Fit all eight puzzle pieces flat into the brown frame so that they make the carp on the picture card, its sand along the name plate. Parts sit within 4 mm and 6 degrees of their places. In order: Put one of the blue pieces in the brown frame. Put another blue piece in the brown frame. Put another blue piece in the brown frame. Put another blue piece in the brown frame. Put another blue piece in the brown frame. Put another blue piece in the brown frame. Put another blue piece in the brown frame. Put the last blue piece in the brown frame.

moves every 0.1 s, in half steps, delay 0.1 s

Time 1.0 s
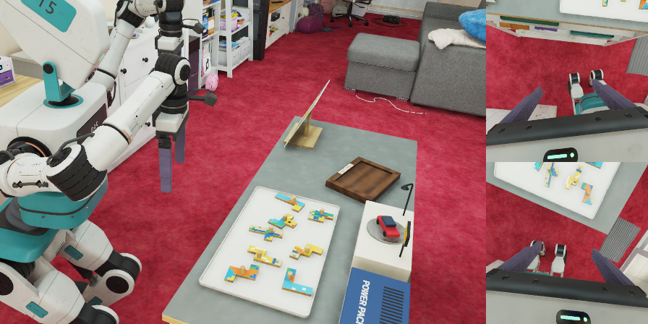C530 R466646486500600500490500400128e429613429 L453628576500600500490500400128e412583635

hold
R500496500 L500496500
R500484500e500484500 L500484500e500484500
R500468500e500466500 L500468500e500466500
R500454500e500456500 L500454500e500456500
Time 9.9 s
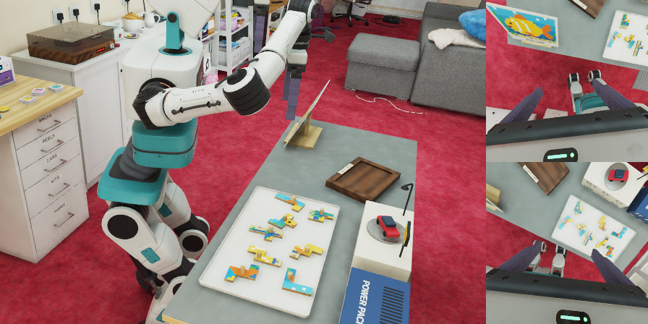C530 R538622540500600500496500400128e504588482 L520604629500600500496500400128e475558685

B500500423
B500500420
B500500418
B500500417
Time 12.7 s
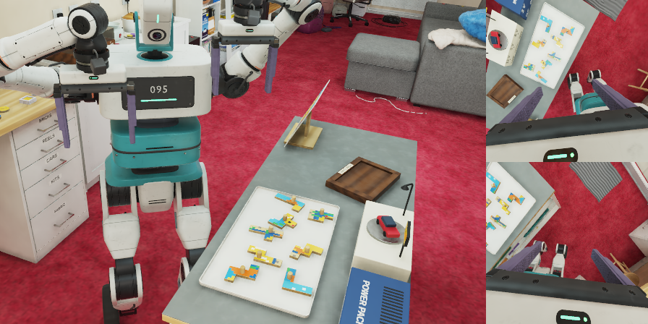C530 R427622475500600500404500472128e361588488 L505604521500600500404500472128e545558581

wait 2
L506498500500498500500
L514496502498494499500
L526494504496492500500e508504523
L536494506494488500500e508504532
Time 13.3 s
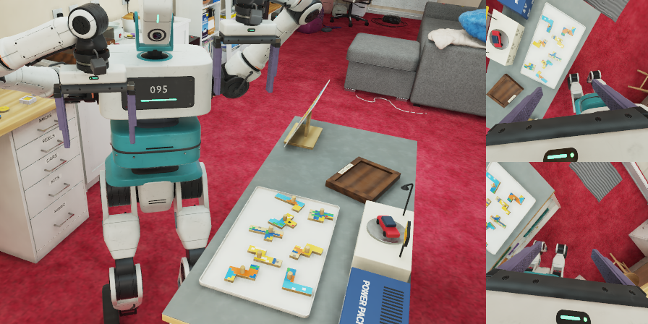C530 R427622475500600500404500472128e361588488 L507603521500600500405500470128e546558582

L544492508493484501500e512508538
L554492510493482501500e515512541
L563492515490480502500e519516549
L570494520490478502500e520522556
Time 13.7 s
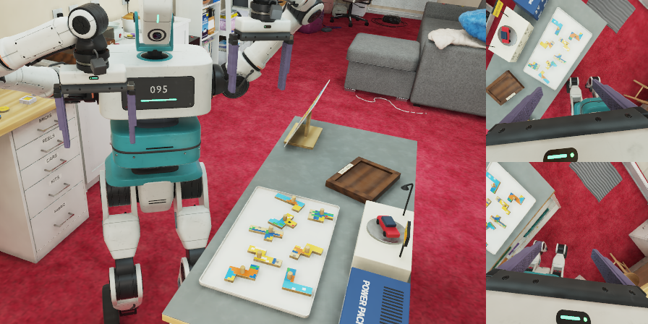C530 R427622475500600500404500472128e361588488 L517601523499600494409497459128e549560590

L574498524490476504500e522528557
L579502529491474507500e523534559
L579508533492474510500e525542560
L579518535491476511500e526550558
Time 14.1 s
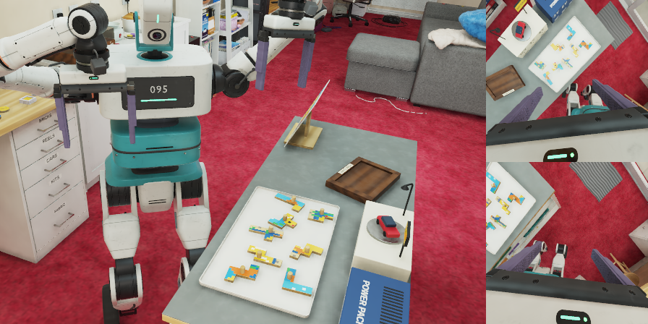C530 R427622475500600500404500472128e361588488 L533601528497599486418489444128e554567603

L574528535491476511500e527558555
L567536532492478514500e528566546
L559546529495482517500e530570538
L552556522497486518500e529576529
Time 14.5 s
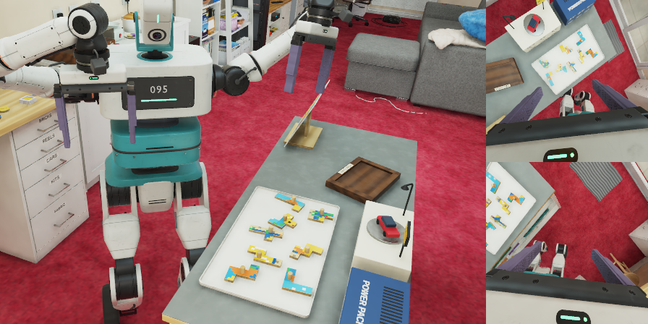C530 R427622475500600500404500472128e361588488 L549607535489597478431476431128e561580615

L538564512497490518500e530578517
L525568502499496519500e528578505
L513570490499500517500
L500570480500504515500e527574477
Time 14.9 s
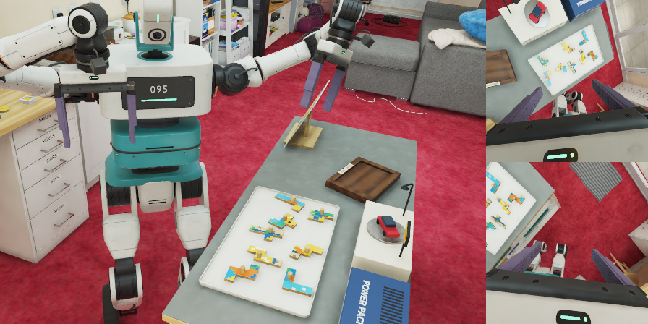C530 R427622475500600500404500472128e361588488 L558620538476593474441464427128e567598618

L486566470501508513500e527572466
L476564464502514510500e526564452
L468558458504518506500e523556440
L460552455506520502500e519548432
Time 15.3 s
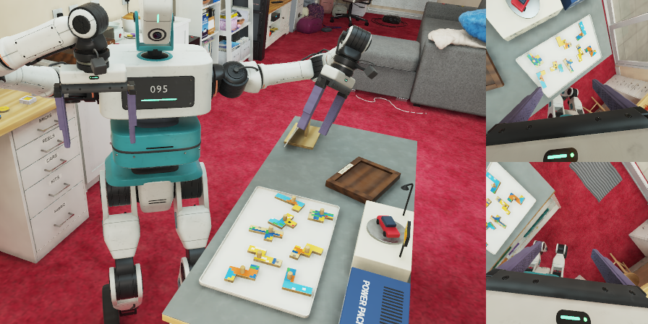C530 R427622475500600500404500472128e361588488 L556635532464590476441458431128e573613611

Re497496501 L455544453505522498500e515532428
Re499500502 L452536454505524493500e510518428
L452530454505526489500e508512423
L455526457504524486500e504500428
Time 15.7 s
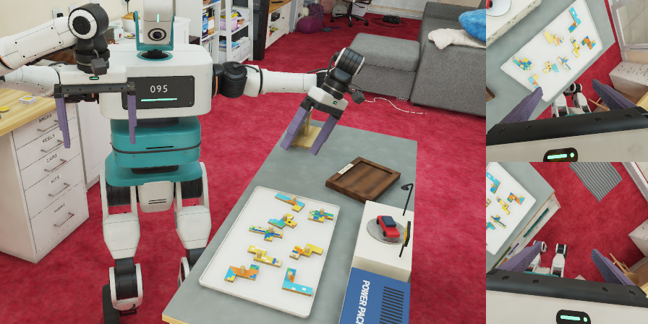C530 R427622475500600500404500472128e361588488 L546645522462591486430462440128e576621596

L459520463502522484500e501488435
Re500500500 L464514468503522482500e496482438
L468510472502520479500e492478442
L474508474502518479500e491474449
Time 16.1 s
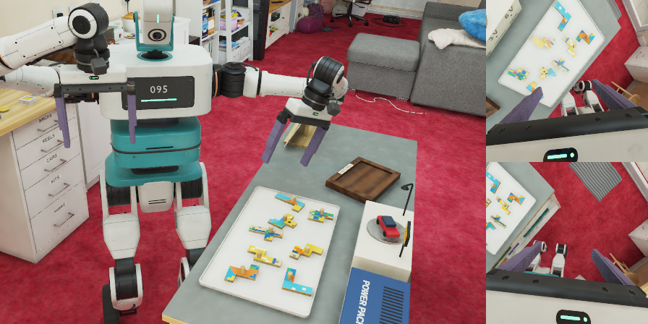C530 R427622475500600500404500472128e361588488 L537650514472596495416473453128e576620580

L481504479501516481500e491474455
L486502481501514481500e490474461
L489502485501512483500e491474470
L490500487500510485500e490472476
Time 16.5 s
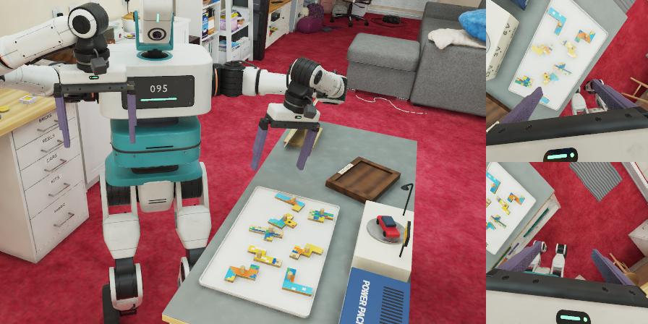C530 R427622475500600500404500472128e361587488 L532651509487599500407488464128e574614569

L493498491499508487500e491474481
L497498492498506488500
L498500495499504491500
L499500497
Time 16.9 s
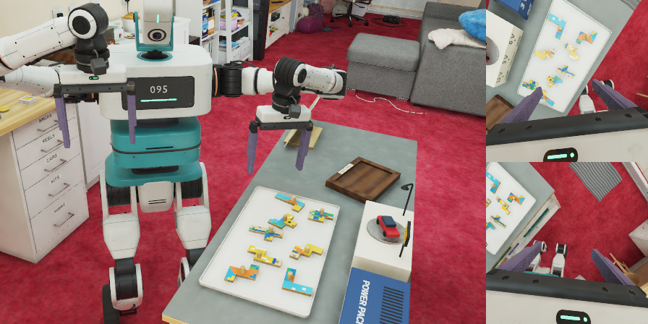C530 R427622475500600500404500472128e361588489 L531651506498600500404498470128e572609565

L501500498501502498500
hold
L500500500
hold
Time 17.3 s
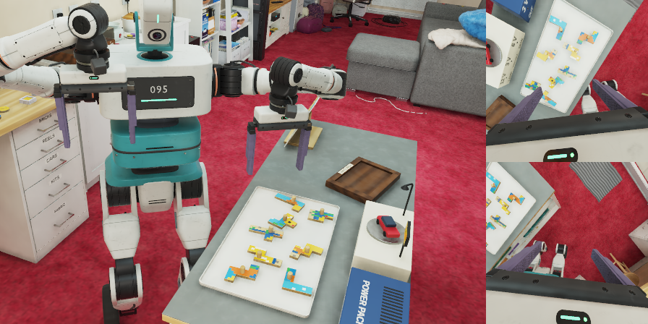C530 R427622475500600500404500472128e361588489 L531651506500600500404500472128e571609564

L500500500500500500488
L502510490
L506522474500500500465
L511538457
L516552446499500502460e492510477
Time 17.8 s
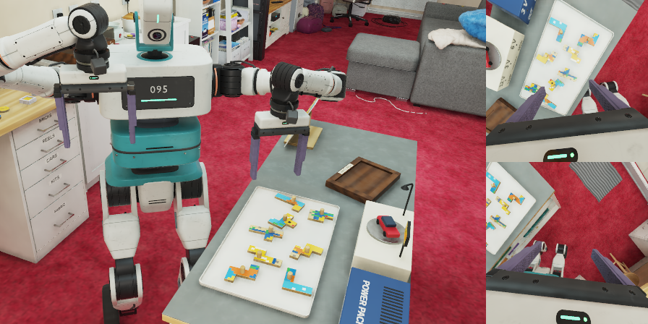C530 R427622475500600500404500472128e361588489 L532654502500600500404500472101e571609562

L519564434499500502471
L523568425498500499462
L522572420
L522574420498500499485
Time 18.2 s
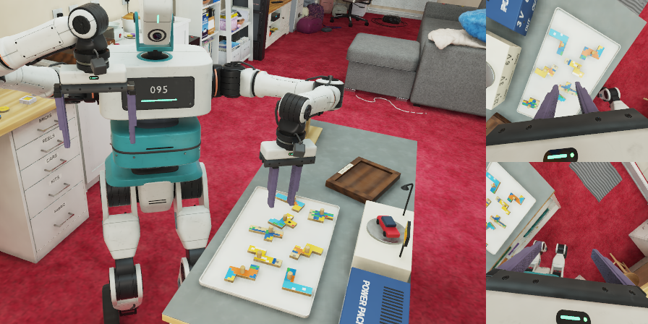C530 R427622475500600500404500472128e361588489 L536668487499600501404500472034e568613555

L522574420
L522574420
L518570430
L516566442
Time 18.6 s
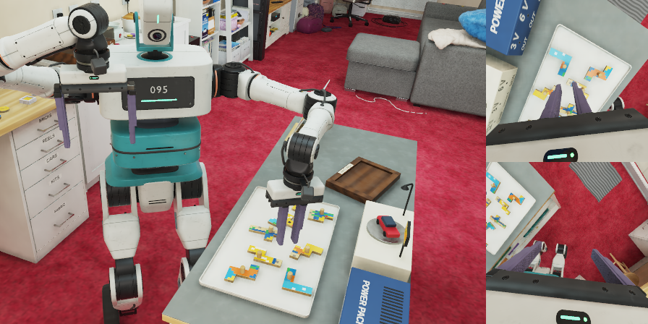C530 R427622475500600500404500472128e361588489 L540684470499600501404499472028e561619543

L514550456
L508532471
L504516486
L500506494
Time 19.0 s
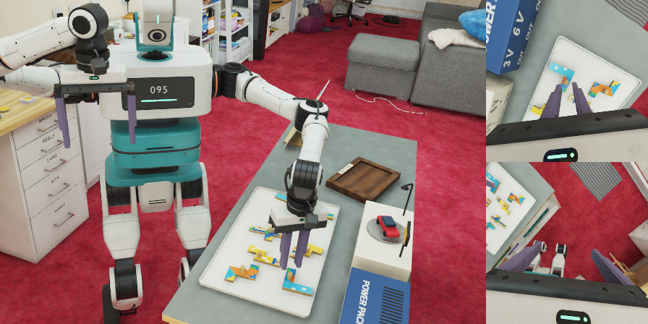C530 R427622475500600500404500472128e361588489 L542694462499600501404500472028e555624536

hold
L501500498
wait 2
L502522501
L503542499
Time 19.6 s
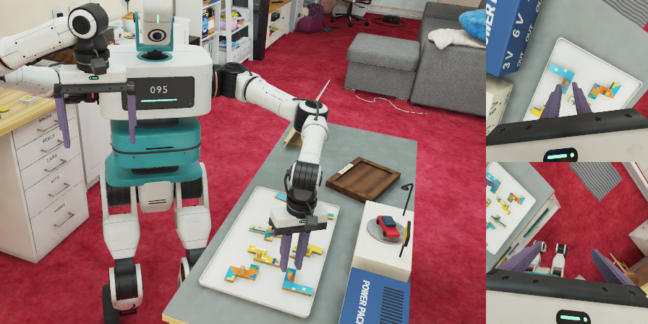C530 R427622475500600500404500472128e361588489 L543694462500600500404500472028e555624536

L503538499
L500520500
hold
L500502500
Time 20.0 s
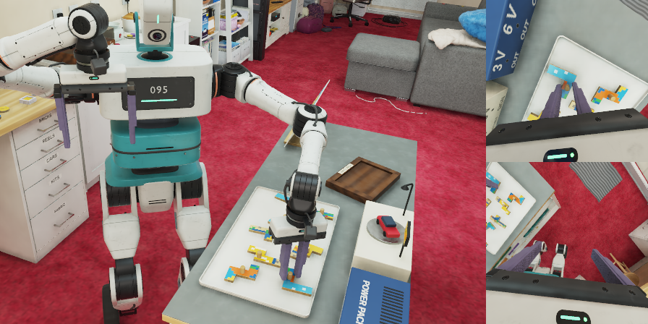C530 R427622475500600500404500472128e361588489 L543701462500600500404500472028e554627536

hold
L500500500500500500472
hold
hold
L500500500
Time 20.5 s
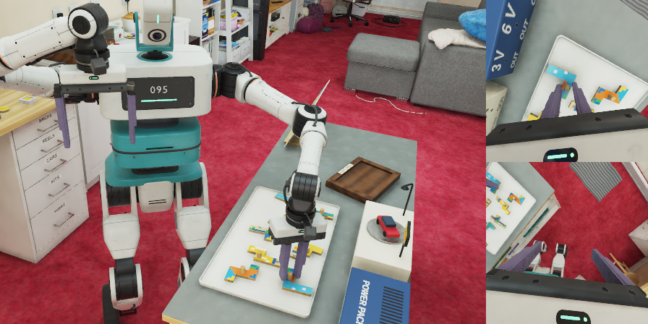C530 R427622475500600500404500472128e361588489 L543702462500600500404500472027e554628536

hold
hold
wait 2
L500466500
L500434504
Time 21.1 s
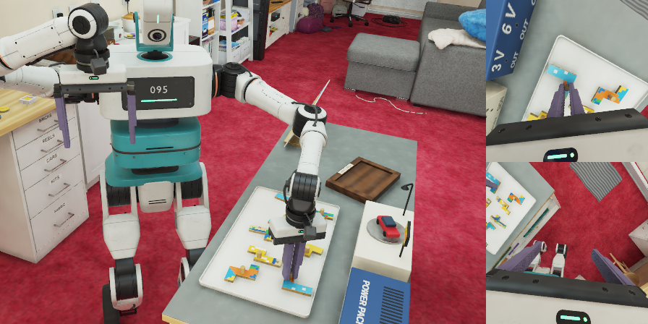C530 R427622475500600500404500472128e361588489 L543701462500600500404500472012e554627536

L506432522500490500500
L512452544500480500500
L522472568500468500500
L528486590502460501500
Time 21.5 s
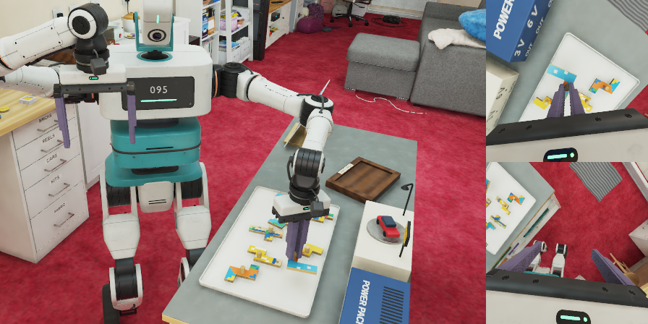C530 R427622475500600500404500472128e361588489 L545688468500600499408500462012e559622541

L533492607502454501500
L540494616501450503500
L545494621503452503500
L548496620504454502500
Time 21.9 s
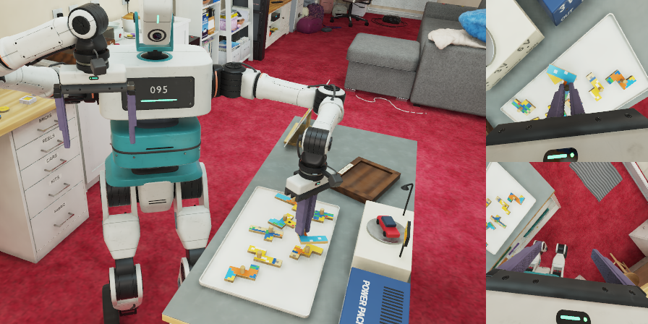C530 R427622475500600500404500472128e361588489 L553686492500600499427499432012e571621562

L551498617502456501500
L556498614502458501500
L564500611504462502500
L570502607502466501500
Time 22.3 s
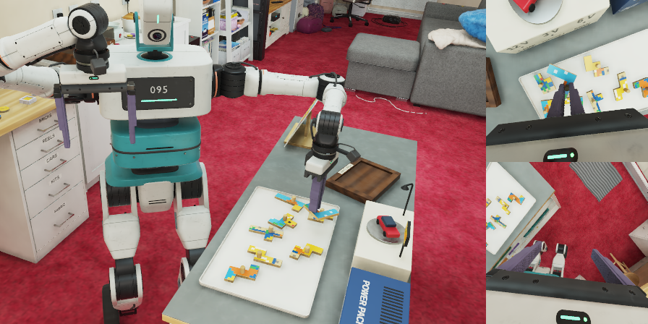C530 R427622475500600500404500472128e361588489 L565685517500600499452499412012e576621588

L574502604502468501500
L577504601502472501500
L583506597502476501500
L587506593500478500500e475498570
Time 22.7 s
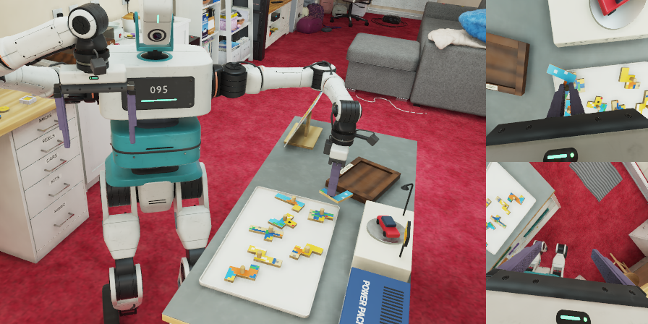C530 R427622475500600500404500472128e361588489 L582686539500600500473500404012e573619612

L588506591501482498500e476500557
L588508586501488498500e480500544
L581508575501492498500e486500529
L568508561501494498500
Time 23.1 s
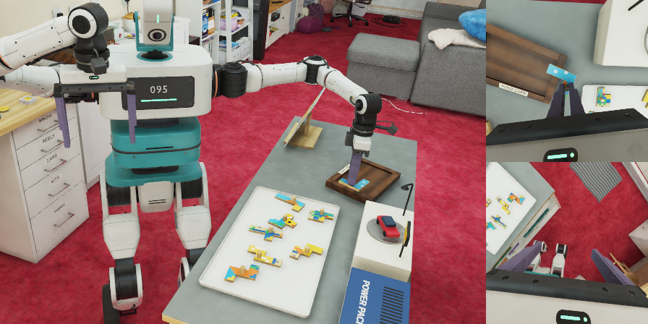C530 R427622475500600500404500472128e361588489 L601687559499600500485499401012e568619625

L546512541
L527520524
L512526512
L504528502
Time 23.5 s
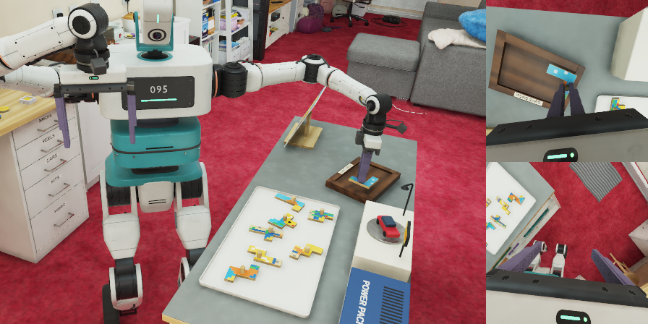C530 R427622475500600500404500472128e361588488 L610691567500600500487500401012e567618627

L501522498
L500512500
hold
L498502499
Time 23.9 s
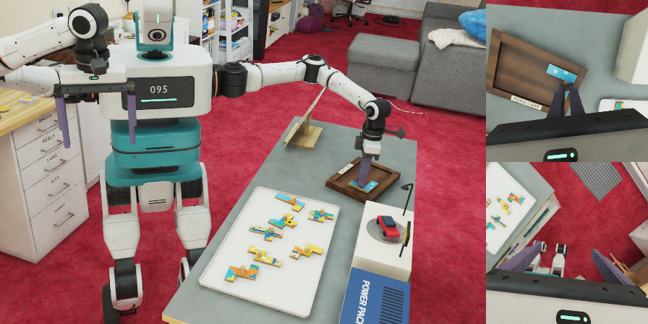C530 R427622475500600500404500472128e361588488 L611695567500600500487500401012e567618627

hold
hold
L500500500
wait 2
L502504501500498500500
L502506501
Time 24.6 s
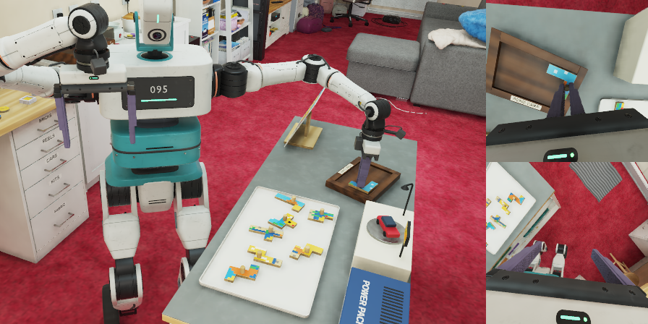C530 R427622475500600500404500472128e361588489 L610695567500600500487500401012e567618627

L502508501
L500508500
L501508498
L500508496
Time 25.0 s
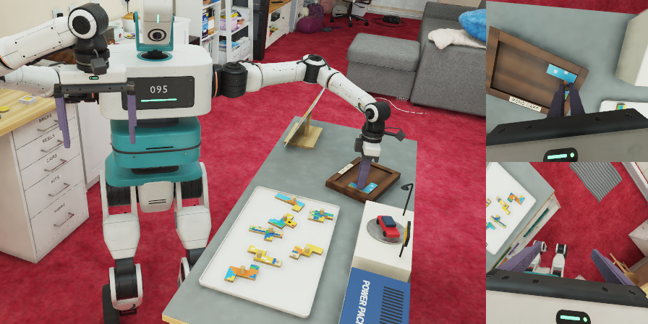C530 R427622475500600500404500472128e361588489 L611697567500600500488500401012e567618627

L500506496
L501504498
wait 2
L500504500500500500510
L500504500500500500508
hold
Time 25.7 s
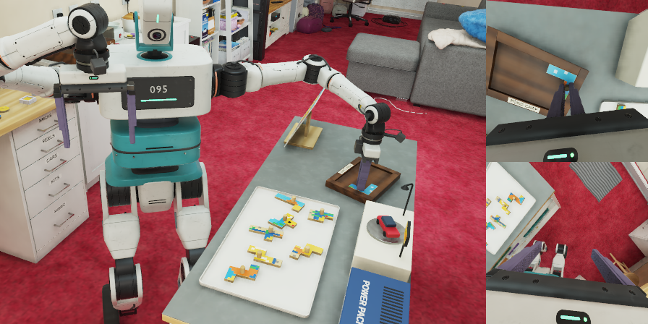C530 R427622475500600500404500472128e361588489 L611698566500600500488500401012e567618626

hold
hold
hold
L500486500
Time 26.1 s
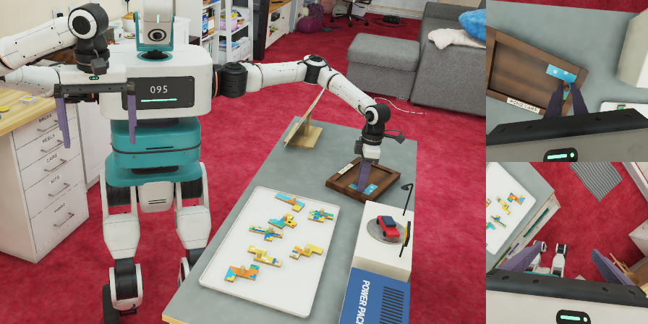C530 R427622475500600500404500472128e361588488 L611698566500600500488500401020e567618626

L500464500
L492460492500502500500
L478476476500506500500
L459492457500512500503
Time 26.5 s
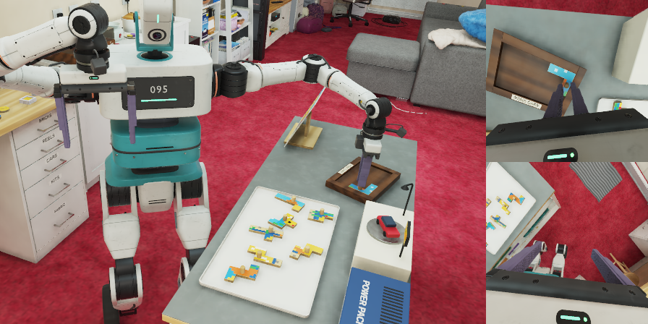C530 R427622475500600500404500472128e361588489 L610693566500600500487500401020e567618627

L443496439500516500500
L431494426500520500500
L421492415499522502500
L414492410499524502504
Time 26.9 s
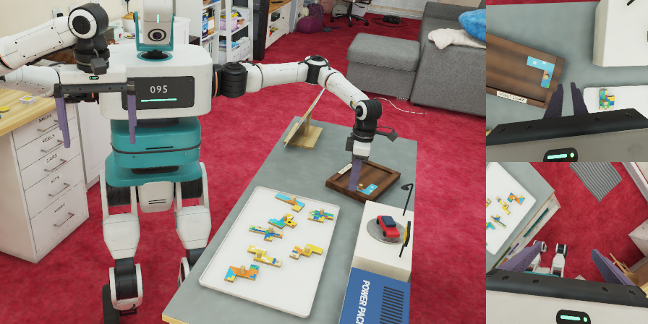C530 R427622475500600500404500472128e361588488 L598691553501600500476500403020e569618622

L412494409502524501500
L413496407500524500500
L413496407499524502500
L414496410499524502500
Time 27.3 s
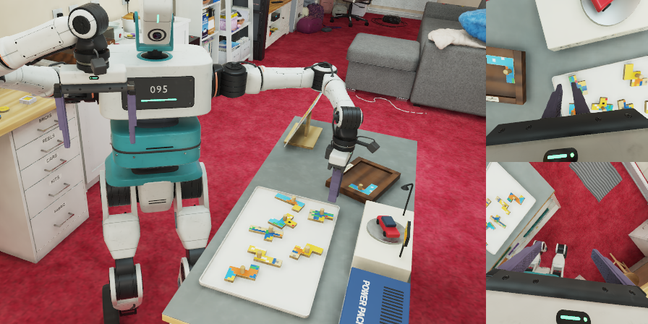C530 R427622475500600500404500472128e361588488 L579689533501600500458501409024e574620608

L412498409499526502500e513502401
L413500407500526500504e506496396
L415500408498524499500
L414502410499524502500
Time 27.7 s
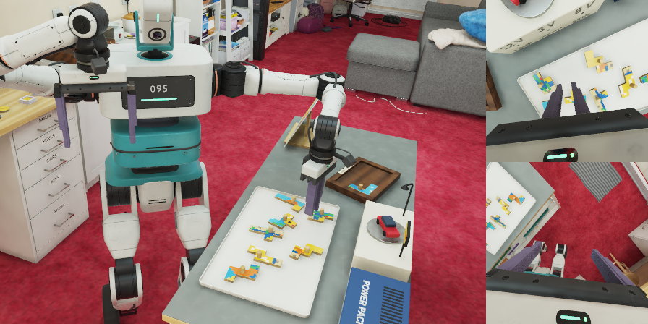C530 R427622475500600500404500472128e361587488 L560689513500600501442501419024e576620586

L413502407499524502500
L413504407497524501500
L413506407498524499500
L415506408498524499500
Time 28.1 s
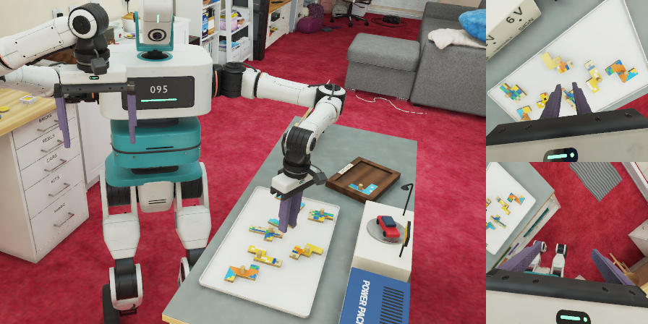C530 R427622475500600500404500472128e361588489 L540690493500600501428500431028e571622561

L415508408497526501500e440496399
L421512415497524501500e438498414
L430518428498520499500
L449520446497514501500
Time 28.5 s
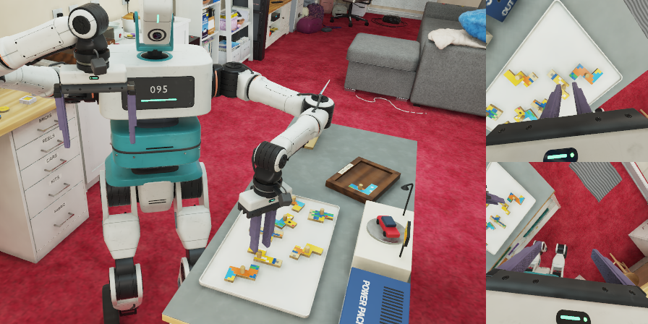C530 R427622475500600500404500472128e361588489 L522692474500600501416501445028e558622539

L470514464497508501500
L485508479498504499500
L493506491
hold
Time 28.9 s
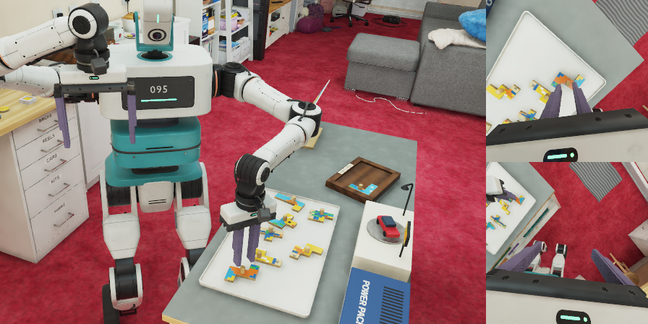C530 R427622475500600500404500472128e361588488 L513695465500600501412500452028e549624530

hold
hold
hold
L500520500
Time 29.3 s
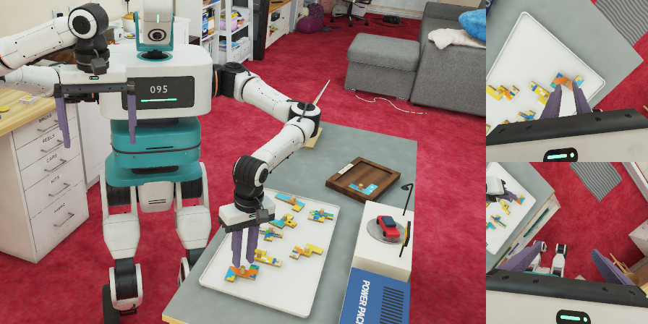C530 R427622475500600500404500472128e361588489 L513695465500600500412500452028e549624530

L501536498
L501532498
L500518500
hold
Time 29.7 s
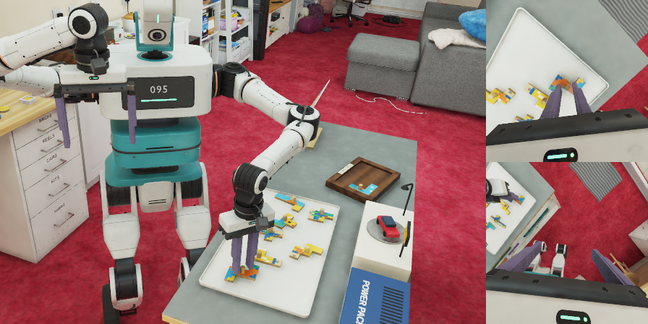C530 R427622475500600500404500472128e361588489 L513701465500600500412500452028e549626530

hold
hold
L500500500500502500472
hold
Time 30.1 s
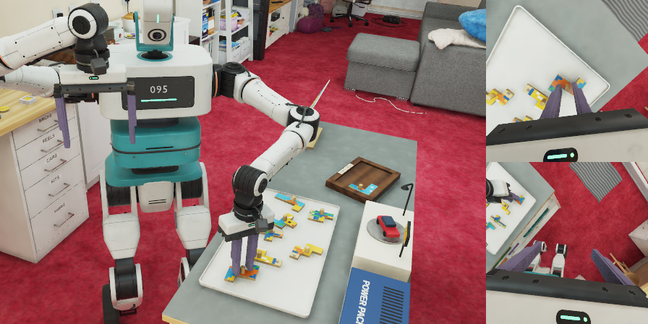C530 R427622475500600500404500472128e361588489 L513702465500600500412500452028e549627530

hold
hold
hold
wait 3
L500464500
